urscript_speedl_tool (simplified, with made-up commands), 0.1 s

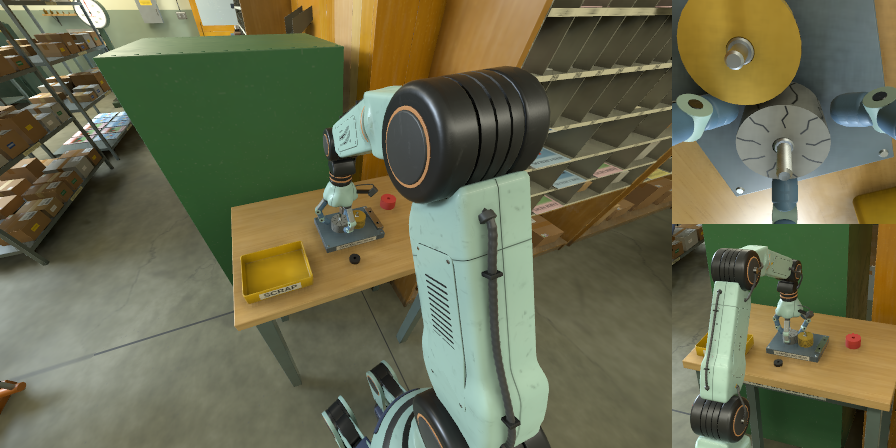R 13 480 502, 0 100 -1, -51 -1 -86, 61, tips 0 -38 141, 33 20 140, -33 20 140. Camera 525, 0 70 72, 100 0 0

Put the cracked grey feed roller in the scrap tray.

speedl(in_tool([0.002, -0.002, 0.014, 0.07, -0.01, -0.03]), a=5)
rq_move(145)
set_thumb([0.000, 0.000, 0.000])
set_index([0.000, 0.000, 0.000])
set_middle([0.000, 0.000, 0.000])
